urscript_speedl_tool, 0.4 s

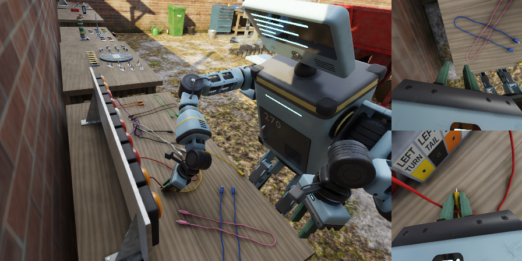R -62 670 557, -56 82 7, 13 0 99, 16. L 297 457 287, -8 100 -1, -5 1 100, 32. Base. Camera 686, 5 57 82, 100 -9 0

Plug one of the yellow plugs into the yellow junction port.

speedl(in_tool([-0.001, 0.000, 0.003, 0.00, 0.01, 0.00]), a=5) # right
rq_move(255) # right
speedl(in_tool([0.000, 0.000, 0.000, 0.00, 0.00, 0.00]), a=5) # left
rq_move(181) # left
set_base([0.000, 0.000, 0.000])
